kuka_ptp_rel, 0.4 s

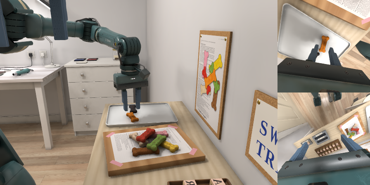R joints 125 33 -99 102 -59 94 -112, 402 -109 316, 0 0 -100, 0 100 0, 110. L joints 78 66 -90 109 -99 81 -13, 419 316 52, 1 1 -100, -84 -55 -1, 35. Torso joints 414. Base. Camera 599 -361 322, -21 93 -30, 98 22 -2

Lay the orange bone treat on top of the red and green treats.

L: PTP_REL {A1 -3.32, A2 -1.02, A3 -1.27, A4 -1.84, A5 -2.61, A6 -3.73, A7 -0.14}
